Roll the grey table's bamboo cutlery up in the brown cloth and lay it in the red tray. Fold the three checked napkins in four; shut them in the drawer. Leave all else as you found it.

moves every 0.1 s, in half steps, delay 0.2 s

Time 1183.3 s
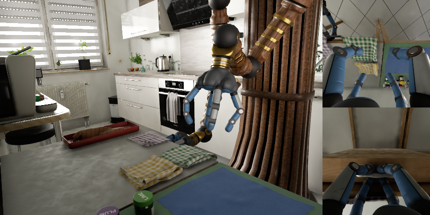C513 R493606478420508440538430440019t500479679i518500678m500518678r483500679e586535594 L535554422476595482596521483104t500562679i562500679m500438679r438500679e606517522

Rt500501500i499500499m500498499r503500499
Rt500508496i489501494m501489493r513500493
Rt500518489i476501483m500475483r526500482
Rt500516490
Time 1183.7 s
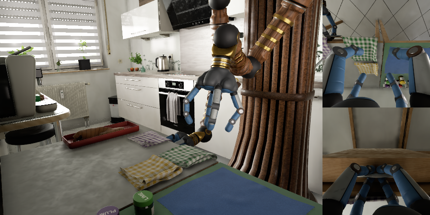C513 R493606478420508440538430440012t500483678i515499677m500514677r486500677e586535594 L535554422476595482596521483104t500562679i562500679m500438679r438500679e606517522

Rt500514491i479501486m500477484r523500483
Rt500516490i477500483m498476482r525501481
Rt500492505i510500506m498508505r492501505
Ri505500506m498504505r496501505
Rr493501504
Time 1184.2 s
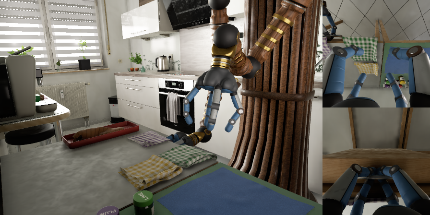C513 R492606477420508440538430440000t500489674i508500673m502508674r492499674e586535594 L535554422476595482596521483104t500562679i562500679m500438679r438500679e606517522

Rt500505497i495500496m499494496r507500495
Rt500516491i480500486m500480486r521500486
Rt500523486i471500477m500470477r531500477
Rt500520487i472501479m500471478r530500477
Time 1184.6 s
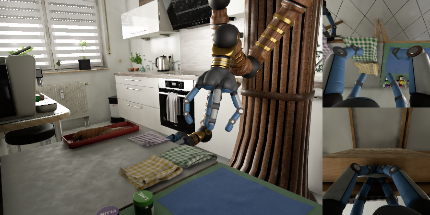C513 R493606478420508440538430440010t500483678i513500678m500513678r487500678e586535594 L535554422476595482596521483104t500562679i562500679m500438679r438500679e606517522

R503500503
Rr528501479
hold
hold
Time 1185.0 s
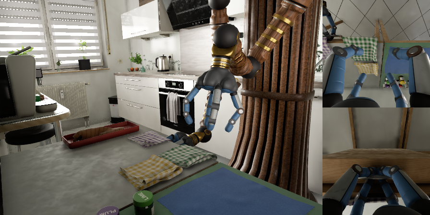C513 R492606477420508440538430440000t500489675i508500674m502508675r492499675e586535594 L535554422476595482596521483104t500562679i562500679m500438679r438500679e606517522

hold
Rt500518488m498473479
Rt500493504i504500505m498507504r493501504
hold
Rt500497501i503500501m499501501r499501501
Rt500511494i486500490m500484490r516500490
R500500502t500520487i474500480m500471480r529500480
Rt500519488i473501480m500471479r529500479
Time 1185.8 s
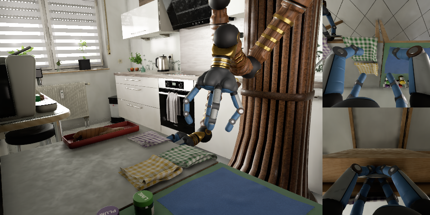C513 R493606478420508440538430440011t500484678i512500678m500514678r487500678e586535594 L535554422476595482596521483104t500562679i562500679m500438679r438500679e606517522

Rt500520486i472501478m499470477r530500477
Rt500519487
Rt500501500i498500499m498497498r504501498
Rt500509494i485500490m498484489r517501489
Rt500519487i473500479m498472478r529501478
